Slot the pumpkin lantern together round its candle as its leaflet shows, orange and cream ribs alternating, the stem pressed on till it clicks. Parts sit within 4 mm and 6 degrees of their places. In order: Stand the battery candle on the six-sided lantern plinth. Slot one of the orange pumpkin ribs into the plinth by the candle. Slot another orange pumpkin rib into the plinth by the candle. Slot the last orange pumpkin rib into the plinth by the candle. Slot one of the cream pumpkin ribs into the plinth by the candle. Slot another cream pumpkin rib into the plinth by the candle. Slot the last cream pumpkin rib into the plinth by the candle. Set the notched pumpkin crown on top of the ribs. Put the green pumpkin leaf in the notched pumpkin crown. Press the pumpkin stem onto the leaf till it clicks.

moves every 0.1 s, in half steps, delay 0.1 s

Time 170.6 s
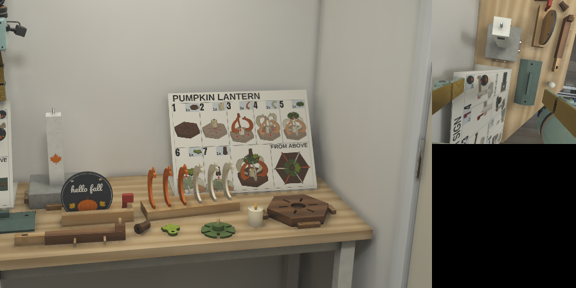C518 R359615666500600500521500402176e337429611

hold
R509498496
R522494492500502498500
R544488485501504494500
R567482475502506490500
R586478471502506488500
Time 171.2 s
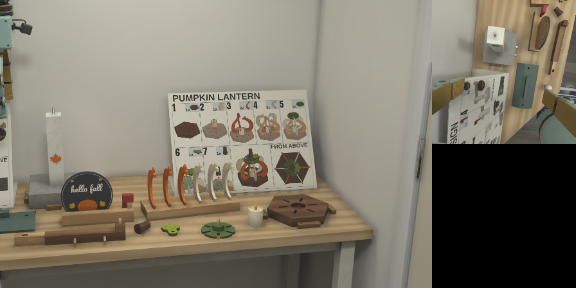C518 R368613663503600501518500402176e340427606

R596478469503506486500
R602480472501508484500
R604482473502508482500
R605486479500506482500
R606490481500506482500
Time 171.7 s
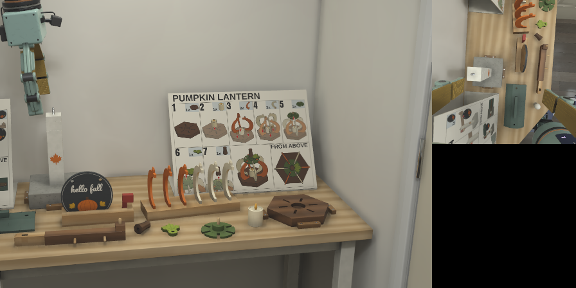C518 R393608656512599504513502401176e345426599

R609496488500506482500
R608498490497506483500
R609504494497506483500
R609510498497504483500
R608512502499504484500
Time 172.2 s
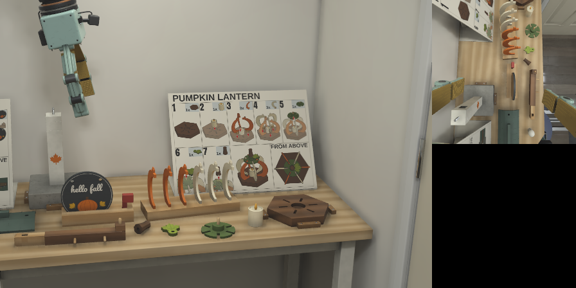C518 R422609653523597504509502400176e357429599

R607516508499504485500
R604520510499502485500
R603524513499502485500
R595522514499502487500
R585522514501500488500
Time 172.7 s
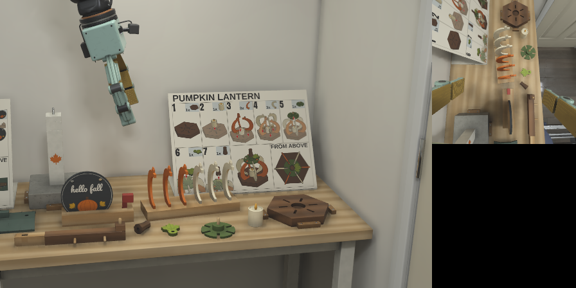C518 R452615656531595502506500400176e375439607

R565516512
R543510509502500490500
R523504507
R510500502
hold
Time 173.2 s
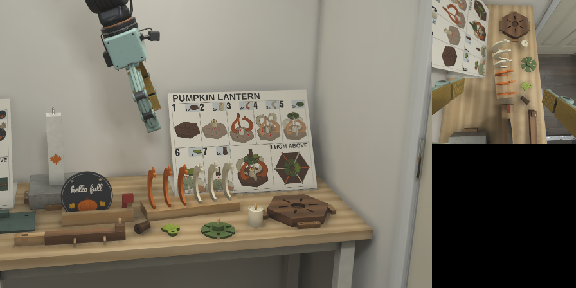C518 R462618658535594502507500400176e381443610

hold
hold
R498486500
R503474495498502500460
R530480484498506500460
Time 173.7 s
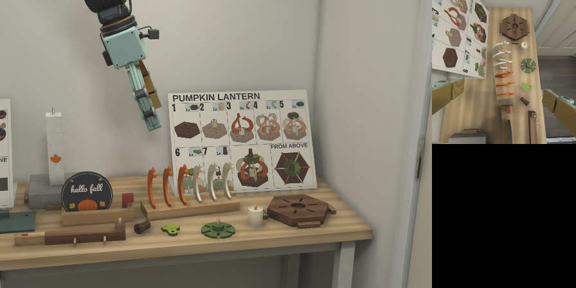C518 R463616658536593502506500400176e381443609

R564500477500508500460
R585522473500508500460
R588534471500510498460
R590542472500510498460
R592546472499510496460
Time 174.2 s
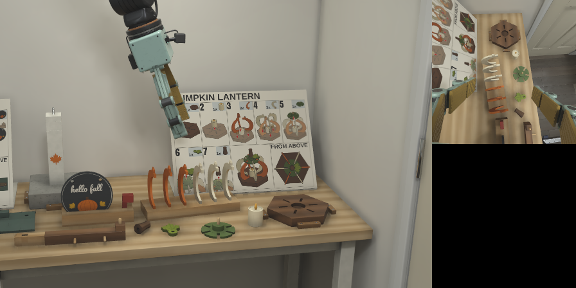C518 R481620651535594499499500400136e390447608

R587548473499508494460
R585554477501506494460
R583560476501506496500
R578566480499506496460
R571572482499506494460
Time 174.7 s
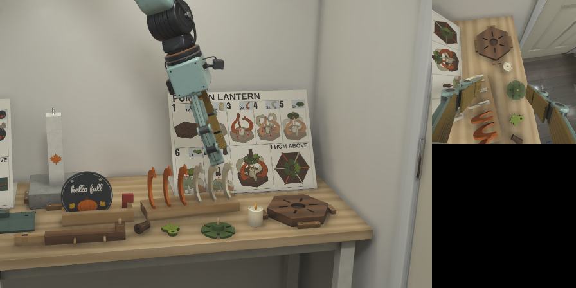C518 R504635645535594496491499400103e410462609

R564574485501504494464
R551568488501502494500
R540560494
R525544497
R517530497
